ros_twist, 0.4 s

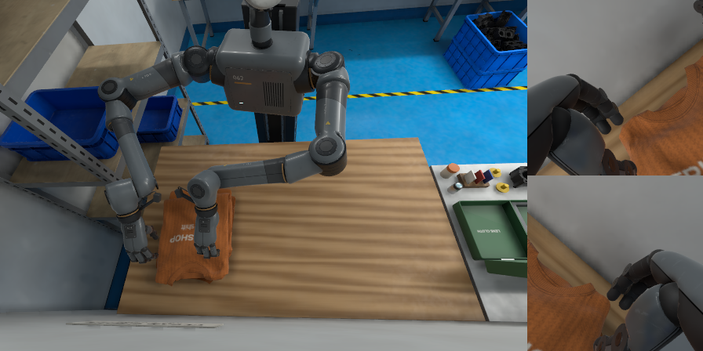R 666 -266 175, 2 1 -100, 96 29 3, 43, tips 16 17 124, 26 77 125, 6 77 125, -15 77 121. L 615 -82 179, 3 0 -100, -99 -14 -3, 43, tips 17 -17 123, 26 -76 125, 6 -77 125, -15 -77 121. Base. Camera 746 192 957, -45 -17 -87, -21 97 -8

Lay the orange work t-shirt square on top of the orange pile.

right_twist: {linear: {x: -0.087, y: -0.035, z: 0.048}, angular: {x: -0.02, y: 0.05, z: 0.03}}
right_gripper: {position: 0.045}
right_thumb: {thumb_x: 0.000, thumb_y: 0.000, thumb_z: 0.000}
right_index: {index_x: 0.000, index_y: 0.000, index_z: 0.000}
right_middle: {middle_x: 0.000, middle_y: 0.003, middle_z: 0.000}
right_ring: {ring_x: 0.000, ring_y: 0.000, ring_z: 0.000}
left_twist: {linear: {x: -0.089, y: -0.011, z: 0.045}, angular: {x: -0.01, y: 0.02, z: -0.07}}
left_gripper: {position: 0.044}
left_thumb: {thumb_x: 0.000, thumb_y: 0.000, thumb_z: 0.000}
left_index: {index_x: 0.000, index_y: 0.000, index_z: 0.000}
left_middle: {middle_x: 0.000, middle_y: 0.000, middle_z: 0.000}
left_ring: {ring_x: 0.000, ring_y: 0.000, ring_z: 0.000}
cmd_vel: {linear: {x: 0.000, y: 0.000}, angular: {z: 0.000}}
